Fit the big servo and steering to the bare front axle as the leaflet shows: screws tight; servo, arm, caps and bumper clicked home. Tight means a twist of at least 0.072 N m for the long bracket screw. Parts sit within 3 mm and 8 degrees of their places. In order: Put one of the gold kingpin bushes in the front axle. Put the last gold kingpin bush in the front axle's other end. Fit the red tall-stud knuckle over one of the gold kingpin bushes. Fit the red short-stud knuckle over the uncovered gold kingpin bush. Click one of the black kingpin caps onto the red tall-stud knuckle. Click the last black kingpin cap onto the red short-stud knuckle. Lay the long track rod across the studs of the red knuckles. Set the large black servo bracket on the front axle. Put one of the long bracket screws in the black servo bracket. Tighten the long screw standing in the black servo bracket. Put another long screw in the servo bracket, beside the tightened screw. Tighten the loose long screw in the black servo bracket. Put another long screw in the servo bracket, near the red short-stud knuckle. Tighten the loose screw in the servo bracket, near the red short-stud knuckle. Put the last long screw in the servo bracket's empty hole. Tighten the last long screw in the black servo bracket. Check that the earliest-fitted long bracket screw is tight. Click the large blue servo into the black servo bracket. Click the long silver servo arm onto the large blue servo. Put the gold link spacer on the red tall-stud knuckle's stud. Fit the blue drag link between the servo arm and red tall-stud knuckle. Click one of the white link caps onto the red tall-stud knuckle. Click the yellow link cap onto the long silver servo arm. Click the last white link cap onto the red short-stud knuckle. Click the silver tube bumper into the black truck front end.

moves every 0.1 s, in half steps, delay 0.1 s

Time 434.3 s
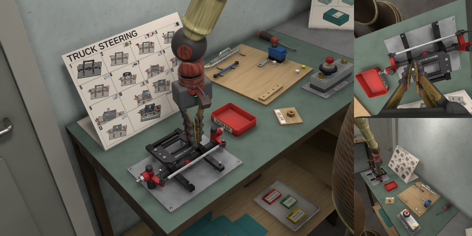C537 R498665445501600500407501464008e551507428

R507496502499416503500
R509496503499396503500
R508496504500400500500
R505496503500434500500
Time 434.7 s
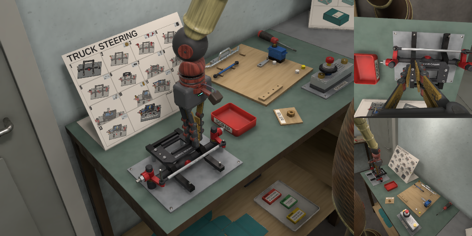C537 R499665445500600500442500419013e551506429

hold
hold
hold
R504498499500500500495
R504498501500502500500
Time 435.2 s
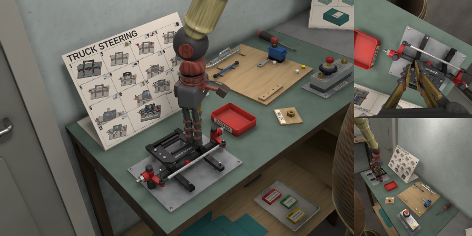C537 R499665445500600500459500409013e551506429

hold
R502496499500508500500
R501496497500542500500
R499496496500582500500
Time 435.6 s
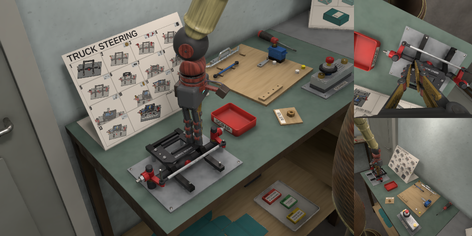C537 R499665445500600500454500411009e551506429

R498496494502602499500
R496496495502600499504
R499496496501564502500
R501496497499518503500
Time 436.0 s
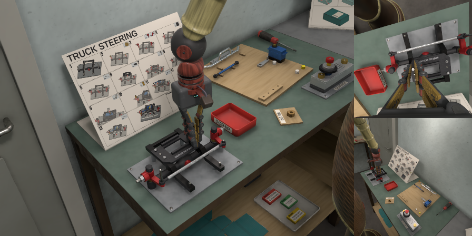C537 R498665445501600501408501461008e551507428

R504496501499460503500
R507496502500416500500
R507498502500396500500
R508498504500400500495
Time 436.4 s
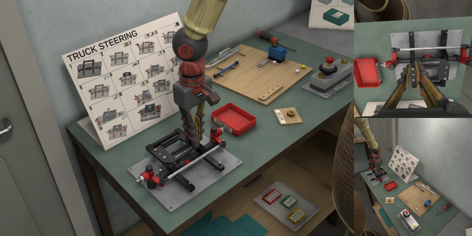C537 R499665445500600500428500431012e551506428

R506496505500436500500
R504496501
hold
R504496499500508500500
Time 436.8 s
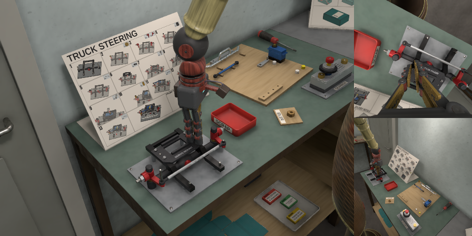C537 R499665446500600500459500409009e551506429

R501496497500544500500
R501496496500582500500
R498496494500602500500
R496496495500600500505
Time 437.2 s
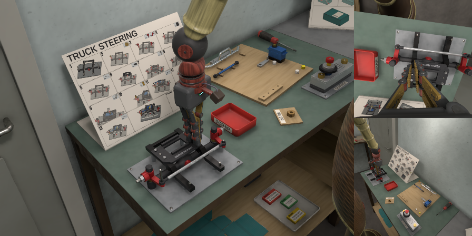C537 R499665445500600500427500432008e551506428

R499496496501564502500
R501496497501518502500
R504496501498460501500
R507498502498416501500
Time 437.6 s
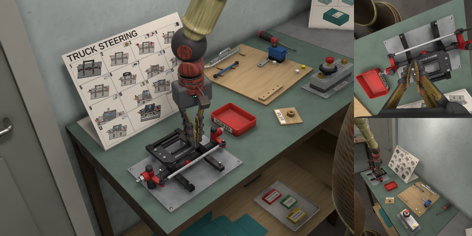C537 R498665445500600500408500460013e551506428

R508496504500396500500
R508496504500400500495
R507496502500436500500
hold
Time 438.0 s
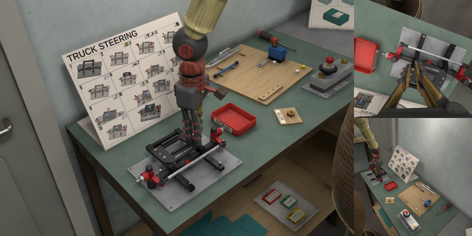C537 R499665445500600500455500411013e551506429

hold
R502496499500508500500
R499496498500544500500
R499496496501582502497
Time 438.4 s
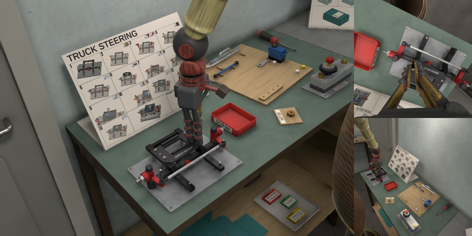C537 R499665445500600500454500411008e551506429

R496496495501602502500
R497496497500600500505
R497496499500564500500
R500496500501518502500
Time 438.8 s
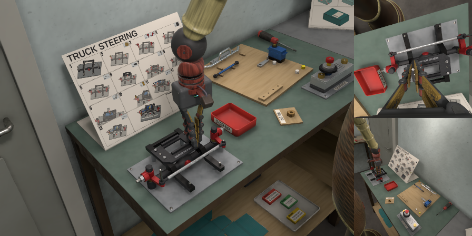C537 R498665445501600500408501461007e551507428

R504496501501460502500
R509498501498416501500
R509498503498396501500
R508496504500400500495
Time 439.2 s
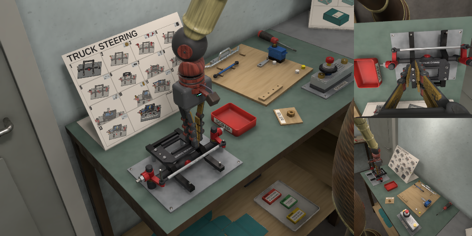C537 R499665445500600500428500431013e551506428

R507496502500436500500
R504496499500476500500
hold
R502496499500508500500
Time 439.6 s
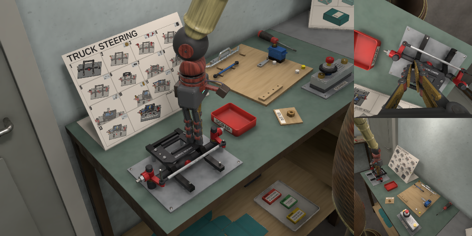C537 R499665445500600500459500409008e551506429

R501496497501544502500
R499496496501582502500
R496496495500602500497
R497496497500600500505
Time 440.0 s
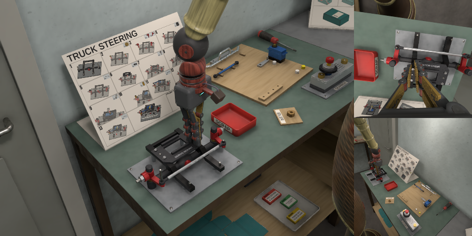C537 R499665445500600500427500432008e551506428

R497496499500564500500
R500496500501518502500
R504496501501460502500
R507498502500416500500
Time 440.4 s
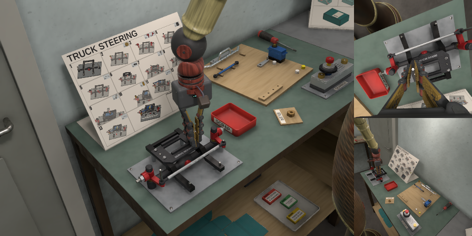C537 R498665445500600500408500460012e551506428

R509498503500396500500
R508496504498400501495
R507496502500436500500
R504496501500476500500
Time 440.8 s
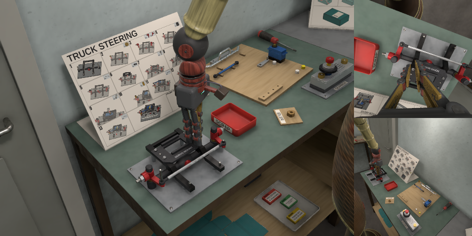C537 R499665446500600500455500411013e551506429

hold
R502496499500508500500
R501496497500544500500
R501496496500582500500
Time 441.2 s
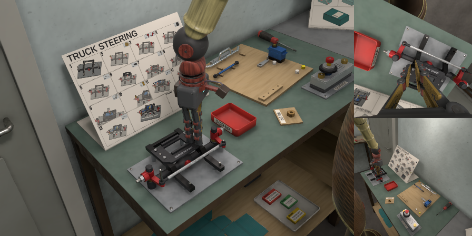C537 R499665446500600500454500411013e551506429

R498496494500602500500
R496496495500600500503
R499496496501564502500
R502496499501518502500
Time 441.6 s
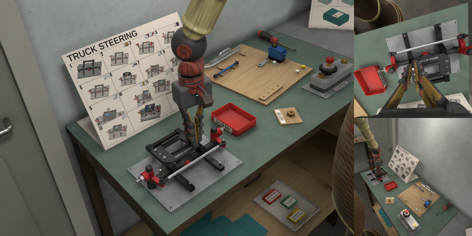C537 R498665445500600500408500461008e551506428

R504496501500460500500
R507496502500416500500
R508498504500396500500
R508498504500400500500
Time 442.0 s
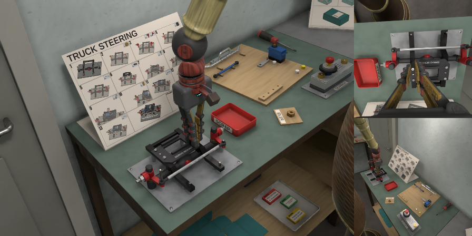C537 R499665445500600500428500431013e551506428

R507496502500436500500
R504496501500474500500
hold
hold
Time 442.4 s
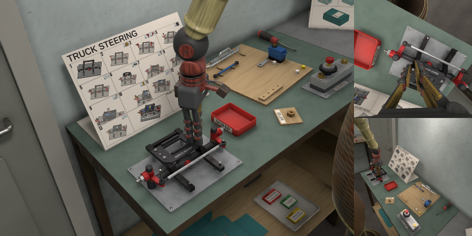C537 R499665446500600500460500409013e551506429

R504496499500502500495
hold
R504496499500502500500
R502496499500510500500
R501496497500544500500
